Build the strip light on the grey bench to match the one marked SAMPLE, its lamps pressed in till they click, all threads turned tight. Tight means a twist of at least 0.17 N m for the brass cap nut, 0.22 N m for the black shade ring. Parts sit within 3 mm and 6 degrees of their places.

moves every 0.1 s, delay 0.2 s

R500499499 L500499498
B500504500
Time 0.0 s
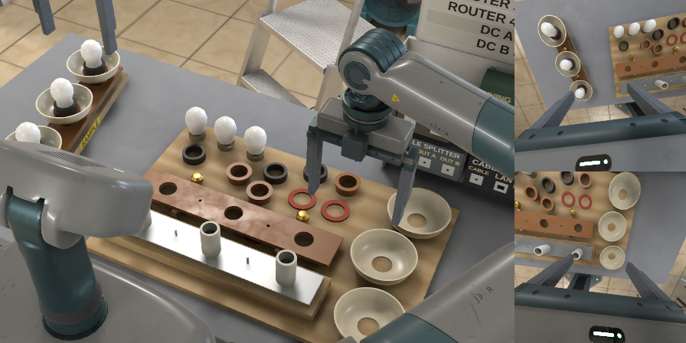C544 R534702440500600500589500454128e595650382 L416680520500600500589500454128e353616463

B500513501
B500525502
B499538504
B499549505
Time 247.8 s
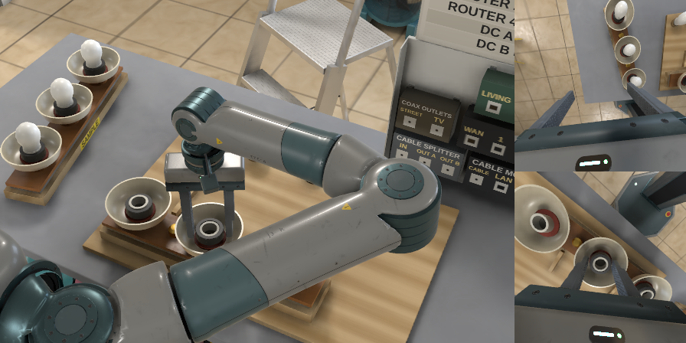C544 R475740459500600500401500487057e543669408 L350680547500600500591500458128e289617487

R500500498500425500500
R499499498500425500500
R499499498500425500500
R500499499500424500500e501506501
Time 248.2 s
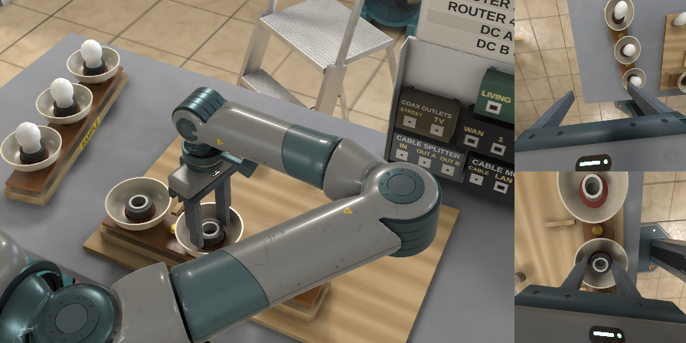C544 R475740459500600500444500417057e543671408 L350680547500600500591500458128e289617487

R500499499500424500500
R500499499500425500500
R500499499500425500500e500504501
R500500499500425500500
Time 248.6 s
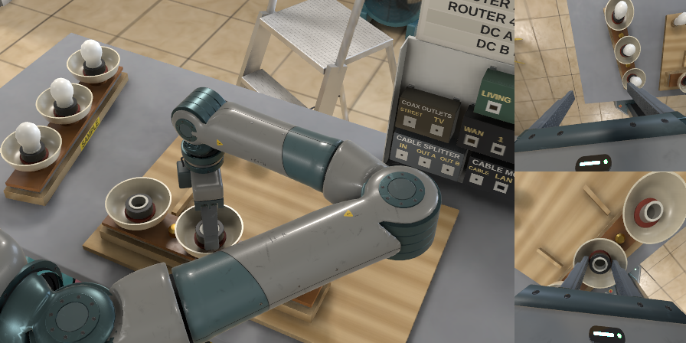C544 R475740459500600500526500403057e543673409 L350680547500600500591500458128e289617487

R500499499500425500500
R500499499500425500500
R500499499500425500500e500504501
R500500499500425500500
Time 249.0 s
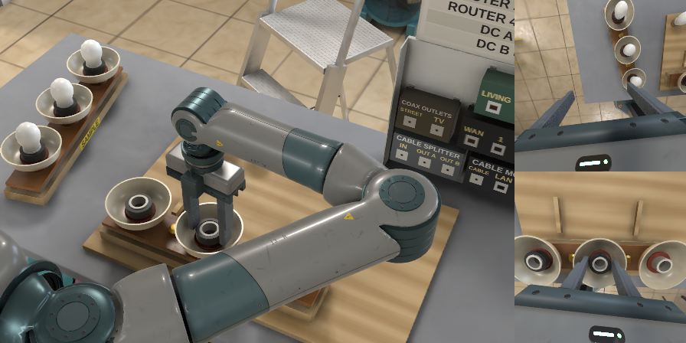C544 R475740459500600500589500455057e544675409 L350680547500600500591500458128e289617487

R500500499500434500500
R500499499500449500480
R500499499500485500500
R500499499500524500500e499496501
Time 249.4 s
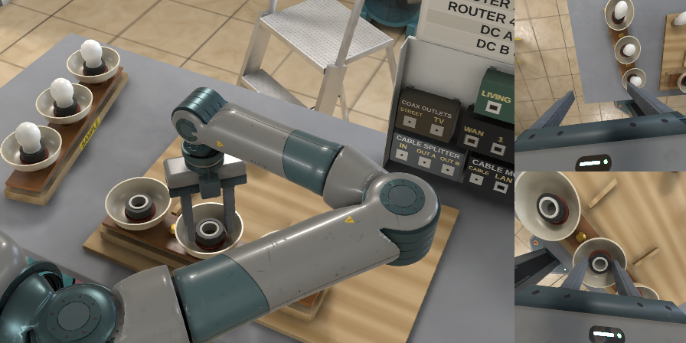C544 R475740459500600500594500535057e544677409 L350680547500600500591500458128e289617487

R500499499500554500500
R500499499500569500500
R500499499500574500500
R500499499500575500500e499494500
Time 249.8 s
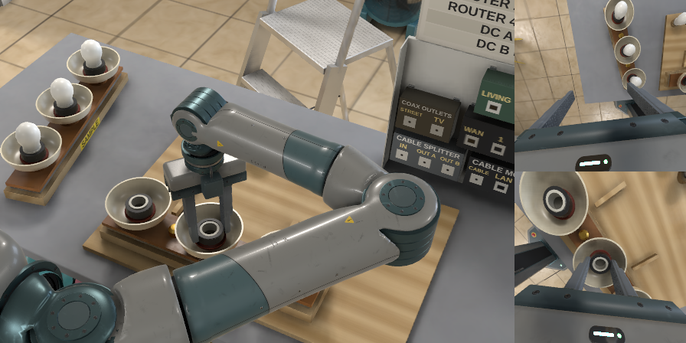C544 R475740459500600500596500529048e544676409 L350680547500600500591500458128e289617487

R500499499500576500500
R500499499500576500500
R501499499500576500500
R501499499500576500500e499494500
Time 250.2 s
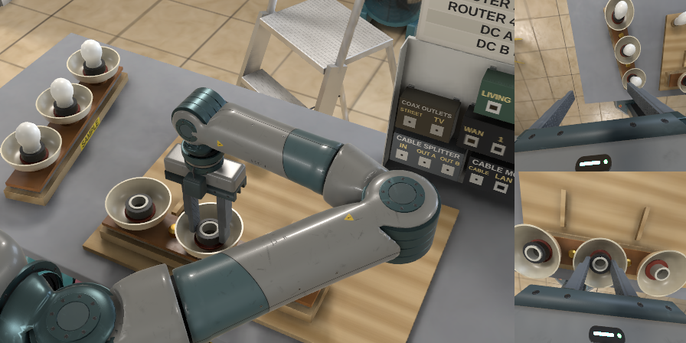C544 R475740459500600500586500449048e544675409 L350680547500600500591500458128e289617487

R501499499500576500500
R501499499500576500500
R501499499500576500500e499493500
R501499499500576500500
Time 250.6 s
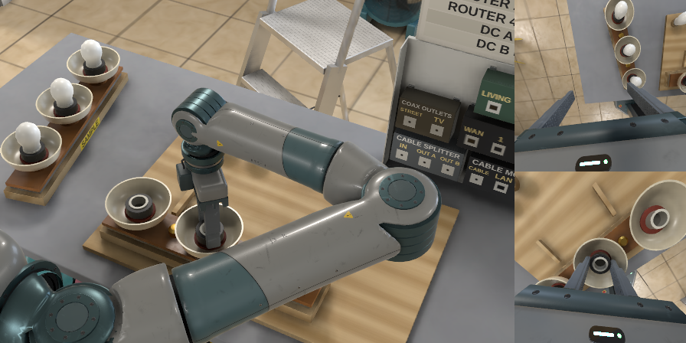C544 R475740459500600500518500402048e544673408 L350680547500600500591500458128e289617487

R501499499500576500500
R501499499500576500500e499493500
R501499498500576500500
R501499498500575500500
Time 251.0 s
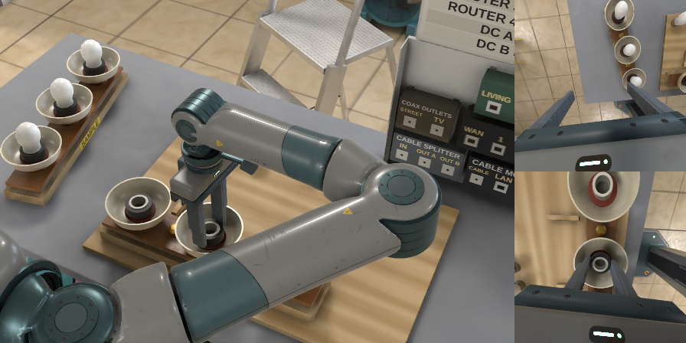C544 R475740459500600500437500422048e543671408 L349680547500600500591500458128e289617487

R501499498500575500500
R500499498500576500500e499494501
R500499498500576500500
R500499498500576500500
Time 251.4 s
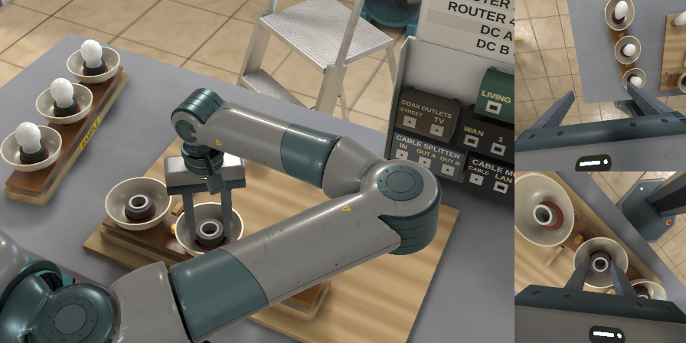C544 R475741459500600500400500496048e543670408 L349680548500600500591500458128e289617487

R500499498500576500500e499493500
R500499498500576500500
R500499498500576500500
R500499498500574500500e499494500
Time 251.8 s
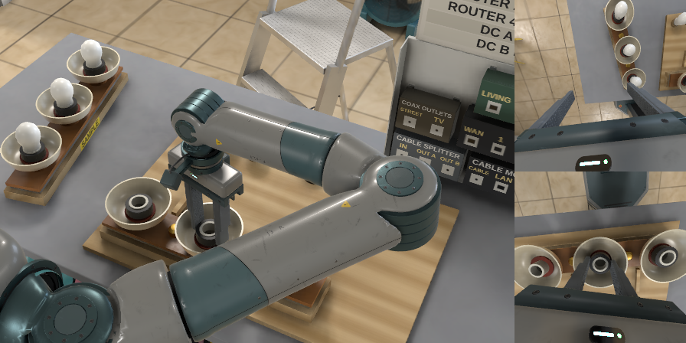C544 R475741459500600500431500573048e543668408 L350680547500600500591500458128e289617487

R500499499500556500500
R500499499500533500500
hold
R500499499500505500500
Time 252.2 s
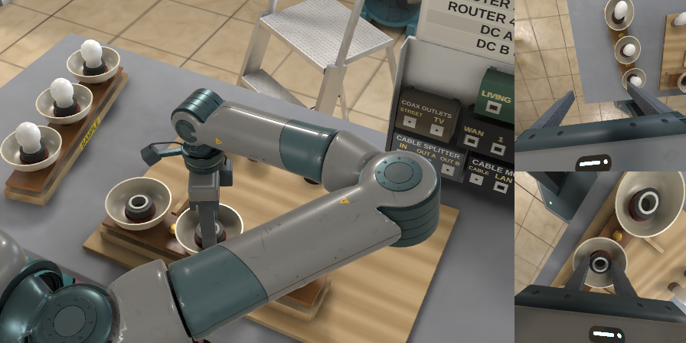C544 R475741459500600500498500600048e543665408 L350680547500600500591500458128e289617487

hold
hold
hold
R500499499500478500510
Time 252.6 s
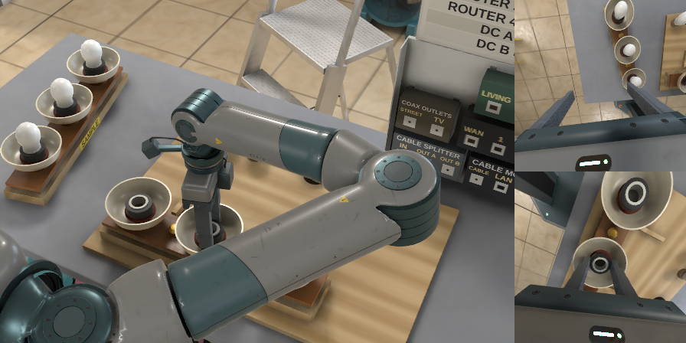C544 R475741459500600500517500599048e542665408 L350680547500600500591500458128e289617487

R500499499500455500509
R500499499500437500500e501506501
R500499499500431500500
R500499499500429500500e501503500
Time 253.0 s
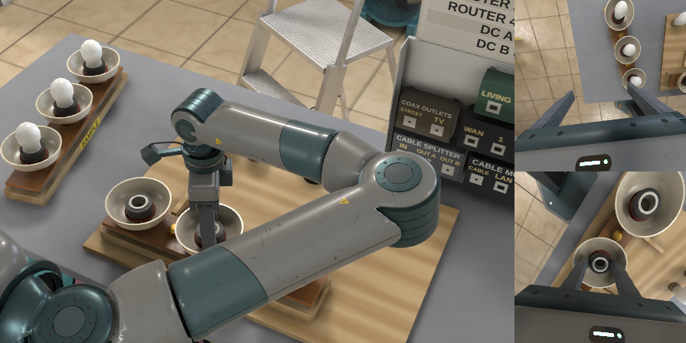C544 R475741459500600500498500600057e543666408 L350680547500600500591500458128e289617487

R500500499500428500500
R500500498500428501500
R500499499500428501500
R500499499500428501500e501506500
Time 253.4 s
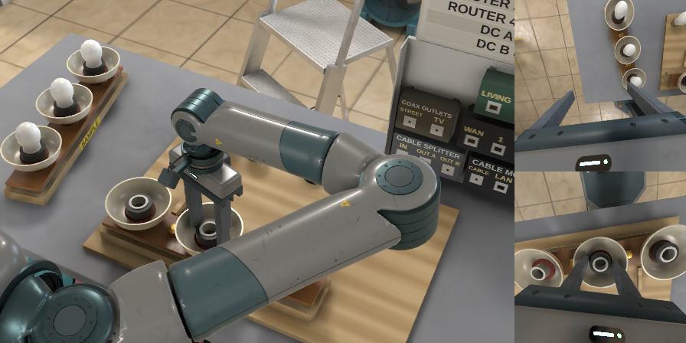C544 R475741459500600500421500561057e543667408 L350680547500600500591500458128e289617487

R500499499501428500500
R499500499501428500500
R499500499500428500500e501505501
R499499499500428500500
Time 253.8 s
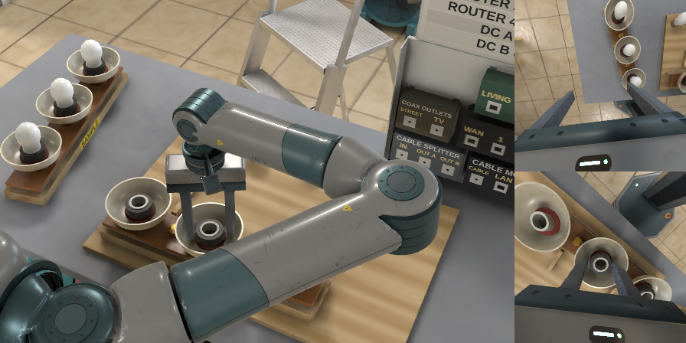C544 R475741459500600500401500485057e543669408 L350680547500600500591500458128e289617487

R500499499500428500500
R500499499500428500500e500507502
R500499498500428500500
R500499499500428500500e500503501
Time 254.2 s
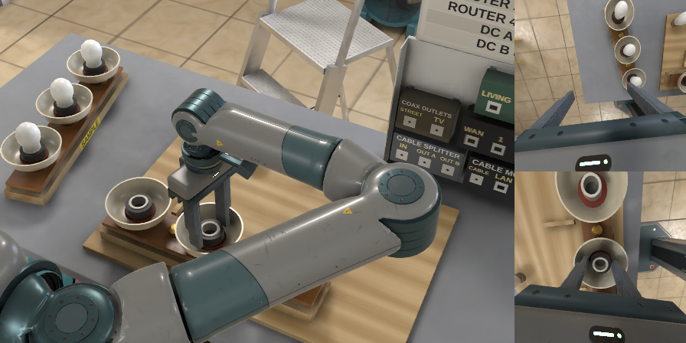C544 R475741459500600500443500418057e543671408 L350680547500600500591500458128e289617487

R500500499500428500500
R500500499500428500500
R500499499500429500500
R500499499500439500500e500505502
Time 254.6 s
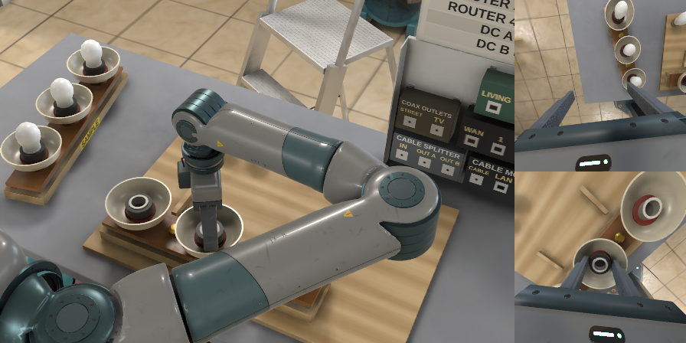C544 R475741459500600500520500402057e543673409 L350680547500600500591500458128e289617487

R500499499500456500480
R500499499500494500500
R500500498500532500500e500496499
R500500498500559500500
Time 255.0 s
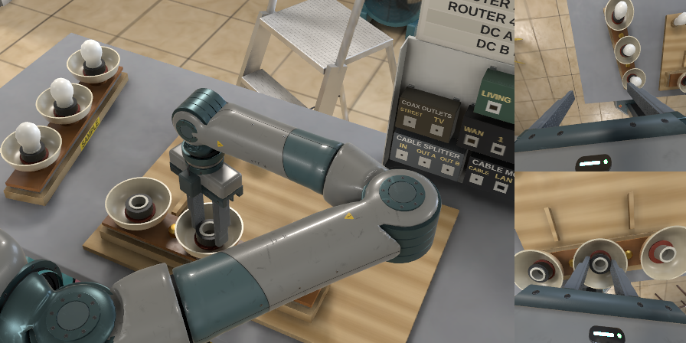C544 R475741459500600500572500431049e544675409 L350680547500600500591500458128e289617487

R500500499500571500500
R500500499500575500500
R500500499500576500500e499496501
R500500499500576500500
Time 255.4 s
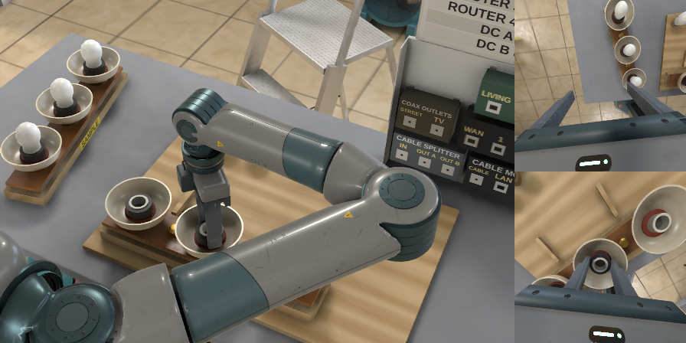C544 R475741459500600500523500403049e544673408 L350680547500600500591500458128e289617487

R500500499500577500500e499492500
R500500499500577500500
R500500499500577500500
R500500499500577500500
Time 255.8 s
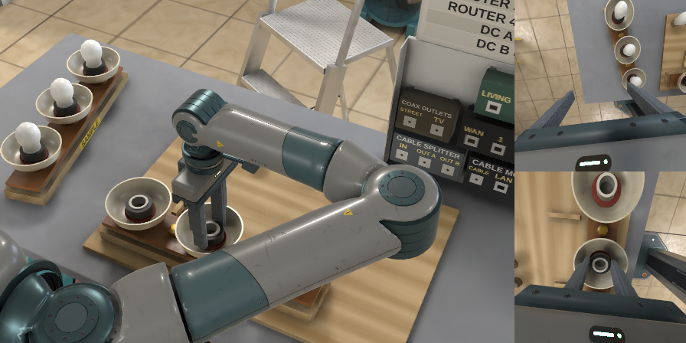C544 R475741459500600500450500413049e544672408 L350680547500600500591500458128e289617487

R500500499500574500500e499495501
R500500499500564500500
R500500499500552500500
R500500499500544500500
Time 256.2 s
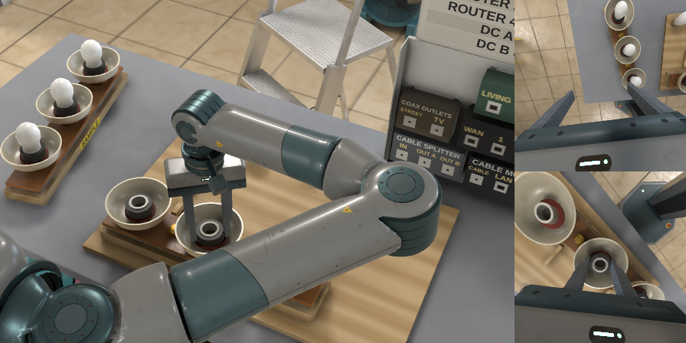C544 R475741459500600500402500481049e543670408 L350680547500600500591500458128e289617487

R500500499500539500500
R500500499500538500500e499497501
R500500499500537500500
R500500499500537500500
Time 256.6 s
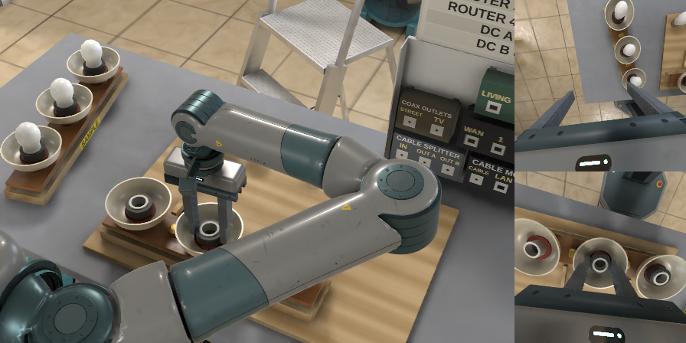C544 R475741459500600500409500541049e543669408 L350680547500600500591500458128e289617487

R501500499500536500500
R500499499500496500500
hold
hold
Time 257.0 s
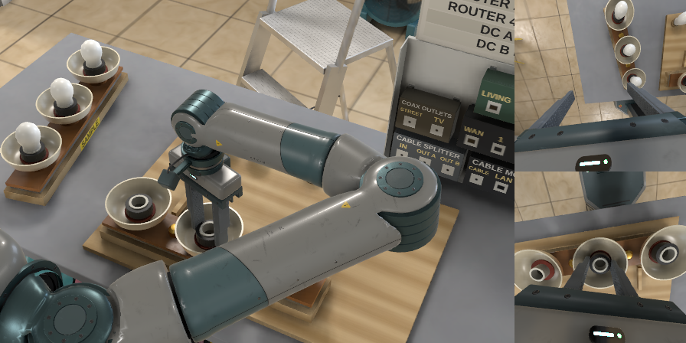C544 R475741459500600500430500571050e543668408 L350680547500600500591500458128e289617487

hold
hold
R500499499500504500500
R500499499500509500500
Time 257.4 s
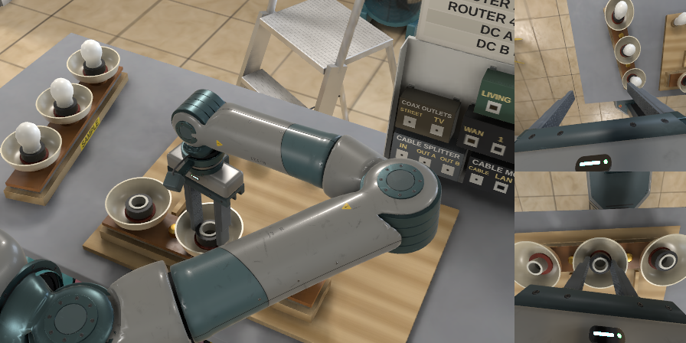C544 R475741459500600500420500560049e543669408 L350680547500600500591500458128e289617487

R500499499500511500500e499497501
R500499499500510500500
hold
hold
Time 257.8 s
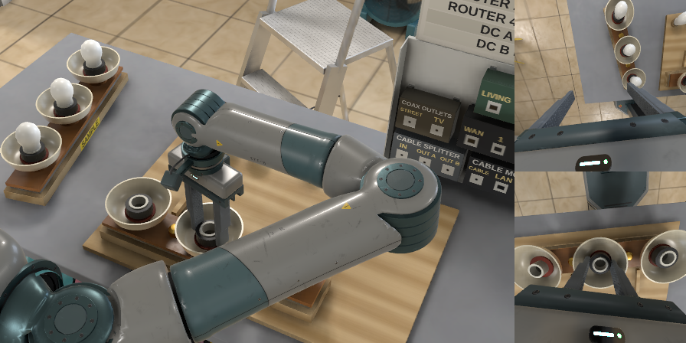C544 R475741459500600500424500566049e543669408 L350680547500600500591500458128e289617487

hold
hold
R500499499500502500510
hold
hold
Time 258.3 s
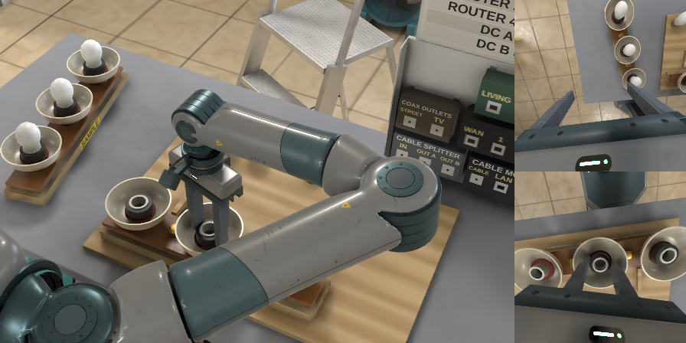C544 R475741459500600500427500568049e543668408 L350680547500600500591500458128e289617487

hold
R500498498500499500500
R500491498500491500500
R500483500500482500500
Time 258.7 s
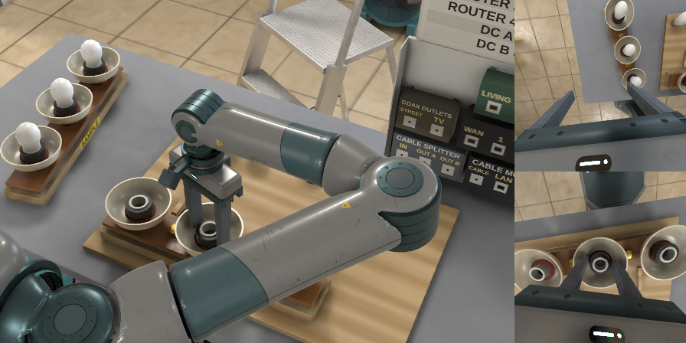C544 R475741459500600500428500569059e543668408 L350680547500600500591500458128e289617487

R504475504500470500500
R511471512500462500500
R524474525500456500500e500495498
R537481540500454500500e500500501
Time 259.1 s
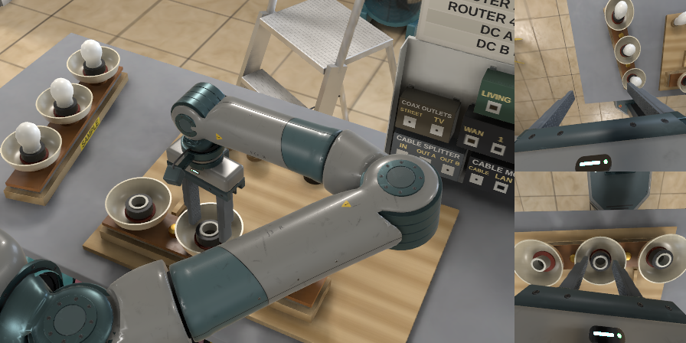C544 R475737459500600500417500556059e543666408 L350680547500600500591500458128e289617487

R548491552500453500500e498505507
R554500559501453500503
R558508562501453500500
R559514562501453500500
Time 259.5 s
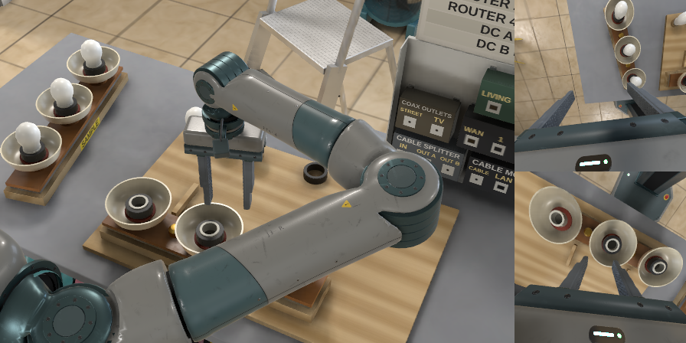C544 R485730471500600500400500509059e543666408 L350680547500600500591500458128e289617487

R558520562501453499500
R557525560501453499500
R555530558501453499500
R551533554502454499500
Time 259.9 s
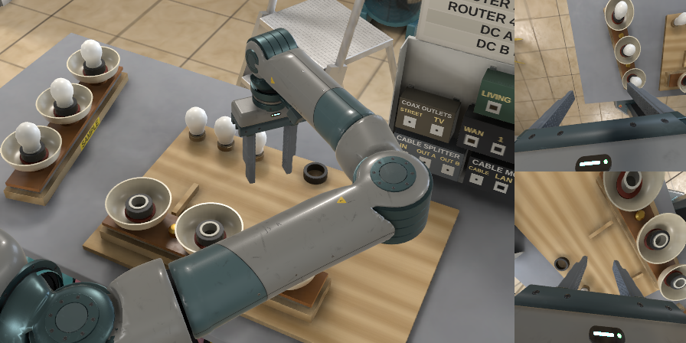C544 R504733491498600499409498458062e541671414 L350680547500600500591500458128e289617487

R542532544502458499500
R532528533502464499500
R521520521502474498500
R512513512501484498500
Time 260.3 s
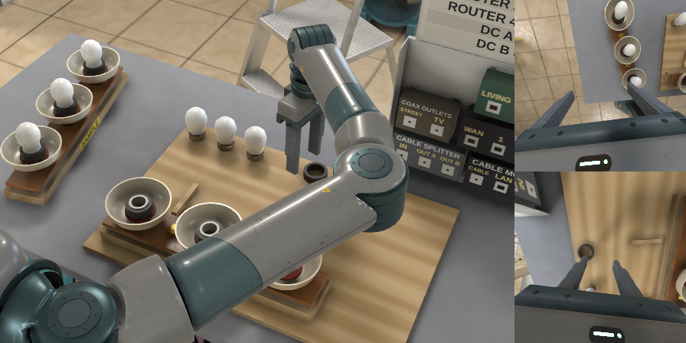C544 R520743509498600499442498419062e535678425 L350680548500600500591500458128e289617487

hold
hold
hold
hold
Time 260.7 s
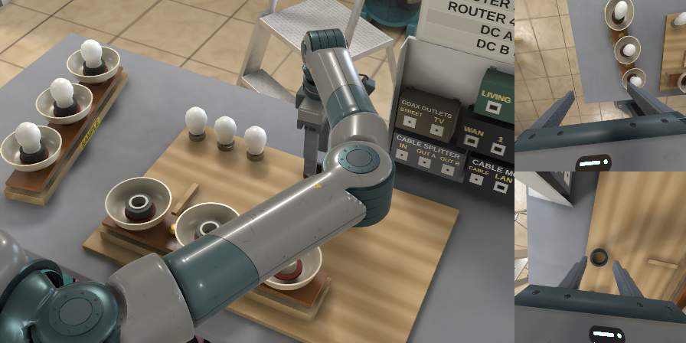C544 R526748515499600499462499408062e532681430 L350680547500600500591500458128e289617487

hold
R500507499e498503502
R500515500e497505504
R500523500
R499526500
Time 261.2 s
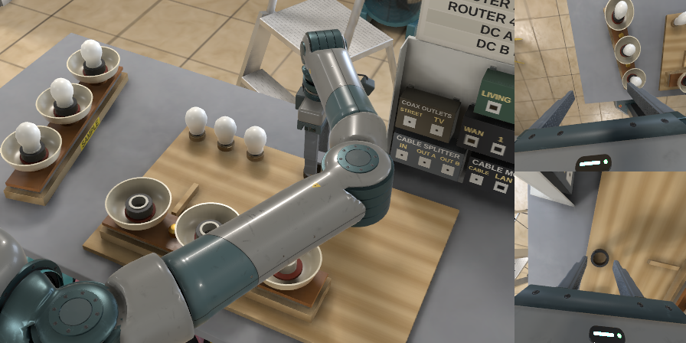C544 R526749515500600500463500407062e532681430 L350680547500600500591500458128e289617487

R500521499
R500513499
hold
R500502499501500500473
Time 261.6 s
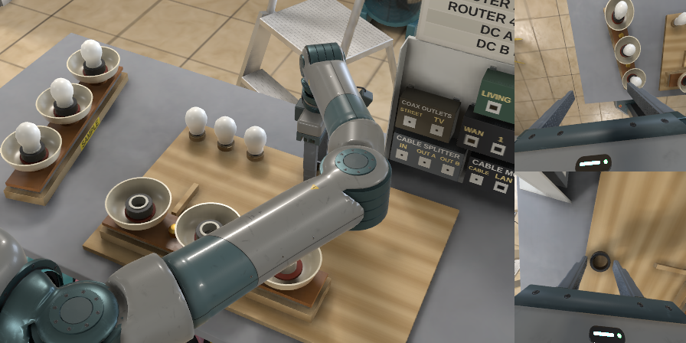C544 R526757516500600499463499407062e532684431 L350680547500600500591500458128e289617487

hold
hold
R500499499
hold
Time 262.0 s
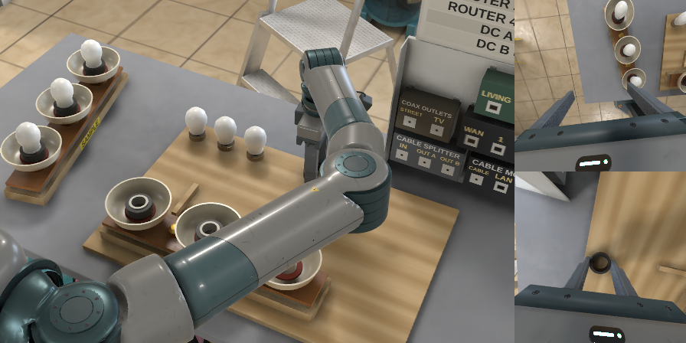C544 R526759516500600500463500407049e532685430 L350680547500600500591500458128e289617487

hold
R500491499500491500500
R499481497500480500500
R498464491500468500500
R495450481500460500500
R492443467500455501500
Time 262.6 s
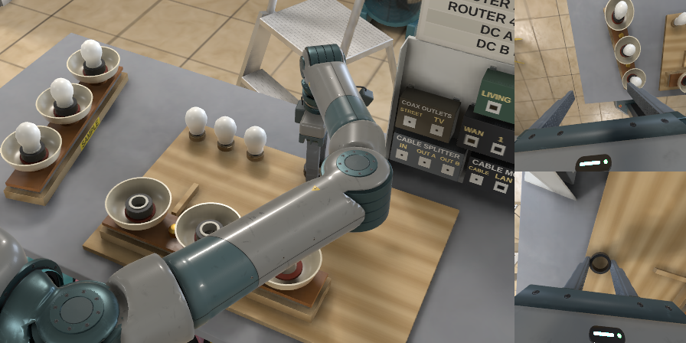C544 R526756515500600500475500403049e532684430 L350680548500600500591500458128e289617487

R488444451499453501500
R486452437499452501500
R483461427499452500500
R481472420499452501500
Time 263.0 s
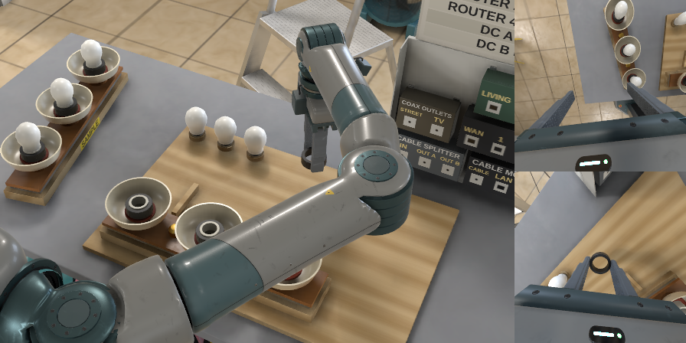C544 R524741507500600501518501402049e537676422 L350680547500600500591500458128e289617487

R480480416498452500500e523496438
R480489414498452501500e520499437
R479496414498452501500e517501436
R480504416498452501500
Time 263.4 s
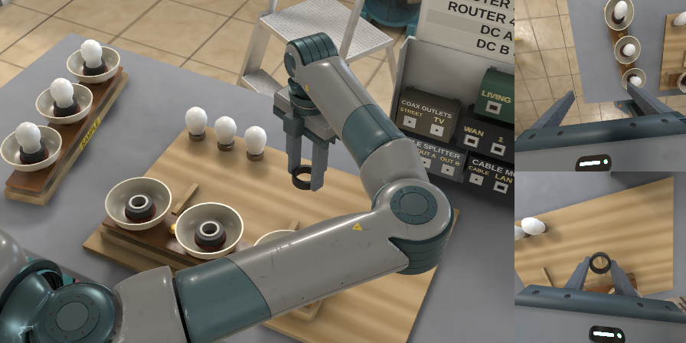C544 R517729480501600501571500430049e546672402 L350680547500600500591500458128e289617487

R481510420498452501500
R484513433499457500500
R487513448499463500500
R491511466499474501500
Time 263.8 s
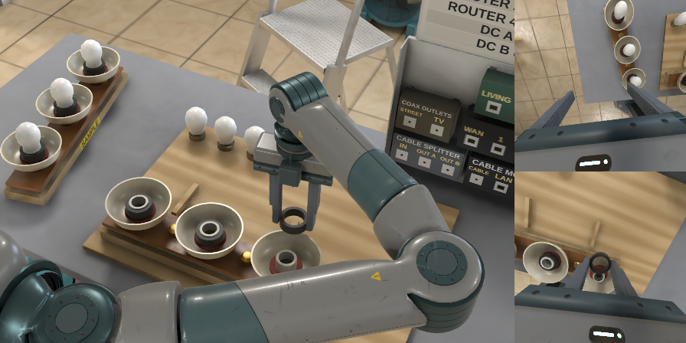C544 R512731453500600501597500476049e551674381 L350680547500600500591500458128e289617487

R494507480499484501500
R497504490499492501500
hold
hold
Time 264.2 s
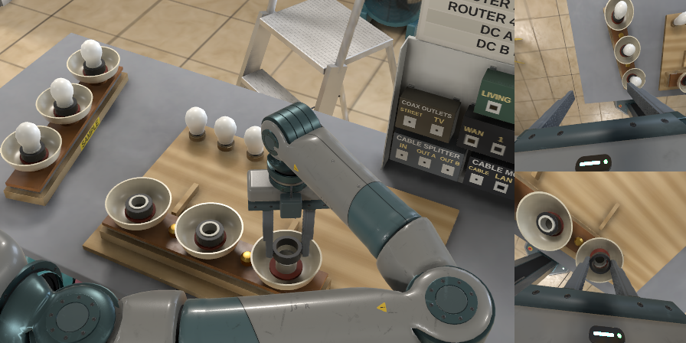C544 R509734443500600500600500505049e552677370 L350680547500600500591500458128e289617487

hold
R499499499
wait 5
R499499500
hold
hold
R499499499
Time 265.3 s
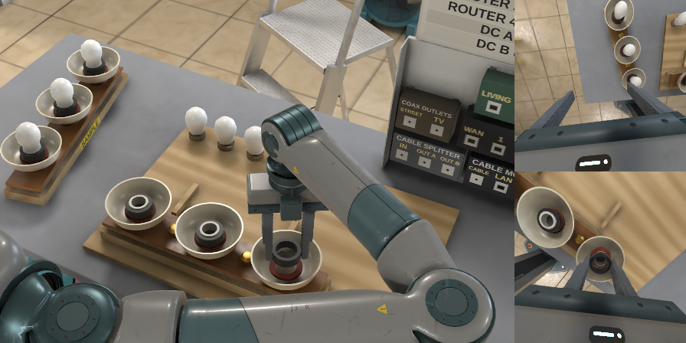C544 R509734442500600500600500507049e552677370 L350680547500600500591500458128e289617487

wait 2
R500500499
R500501500
R500502500
R500503500
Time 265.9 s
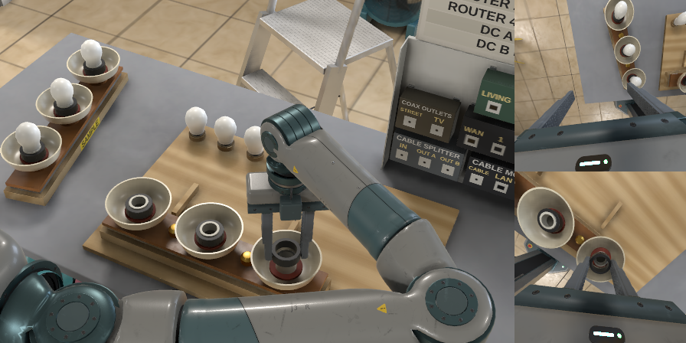C544 R509735442500600500600500507049e552677370 L350680547500600500591500458128e289617487

R500505500
R500505500
R500505499
R499505499
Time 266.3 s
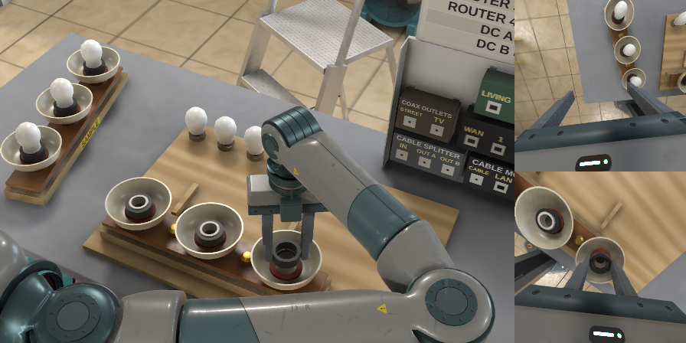C544 R509736442499600500600501507049e552678370 L350680547500600500591500458128e289617487

R499506499
R499506499
hold
R500502499
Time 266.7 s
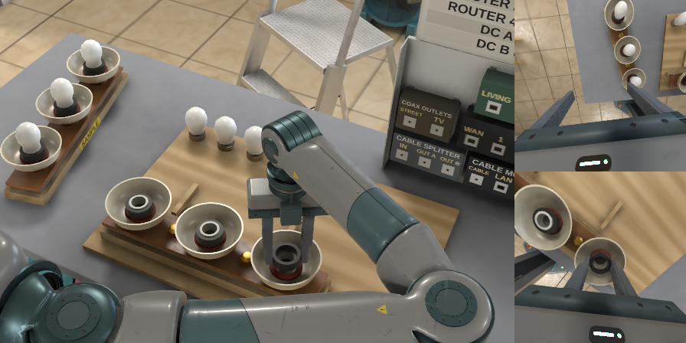C544 R509738442500600500600500507049e552678370 L350680547500600500591500458128e289617487

hold
R499499499
hold
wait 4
R499499499500523500500
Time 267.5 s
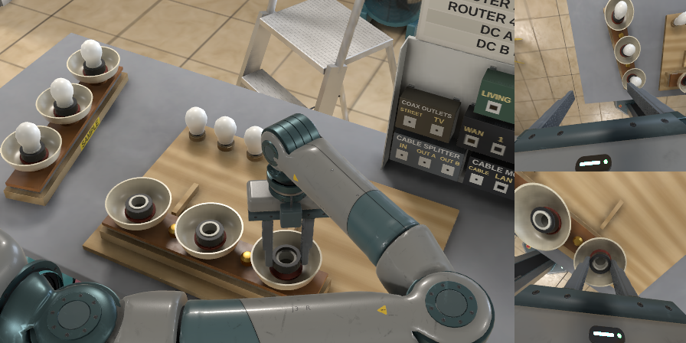C544 R509739442500600500600500507049e552679370 L350680547500600500591500458128e289617487

R499499499500547500500
R499499499500565500500
R499499500500572500500e500497501
R499499500500574500500
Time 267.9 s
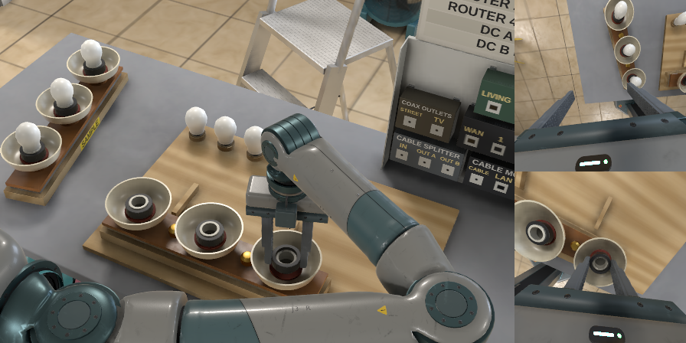C544 R509739442500600500597500477049e552679370 L350680547500600500591500458128e289617487

R499499500500575500500
R499499500500575500500
R499499500500575500500e500497501
R500499500499575500500
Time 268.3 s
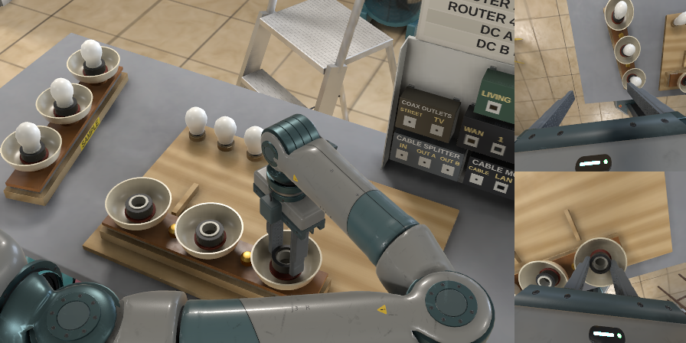C544 R509739442499600500558500418049e552679370 L350680547500600500591500458128e289617487

R500499499499575500500
R500499499499575500500
R500499499499576500500e500498502
R500499499499576500500
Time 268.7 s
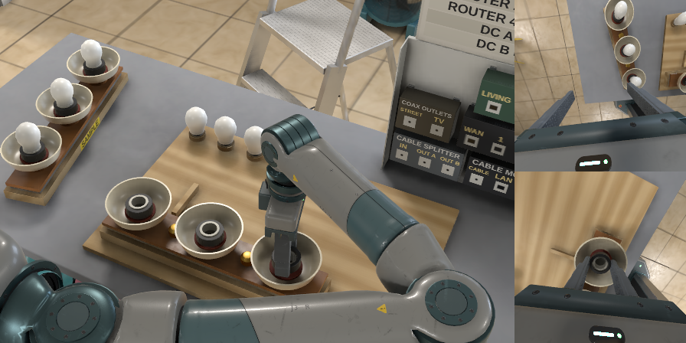C544 R509739443500600500467500405049e552678370 L350680547500600500591500458128e289617487

R500499499499576500500
R500499499499575500500e500498503
R500499499500575500500
R500499499500575500500
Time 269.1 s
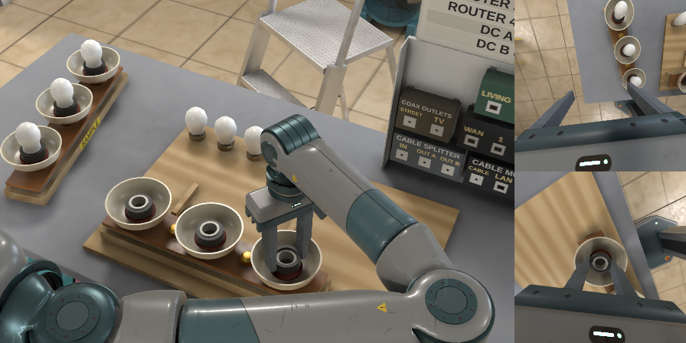C544 R509739443500600500407500462049e552678370 L350680547500600500591500458128e289617487

R500499499500575500500e500497501
R499499498500575500500
R499499498500575500500
R499499498500575500500e500496500
